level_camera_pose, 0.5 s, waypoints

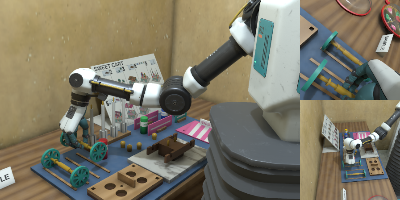R -216 527 992, 22 94 26, -61 34 -71, 9, tips 15 33 124, 24 57 125, 6 58 125, -10 42 56, -22 42 51. Base. Camera 617, 1 34 94, 100 -3 0
R446632498522594526439534429009t500500500i500500500m500500500r500500500l500500500 B500500500

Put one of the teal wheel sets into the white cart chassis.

R480618496522594526439534429000t501511497i499494498m499494497
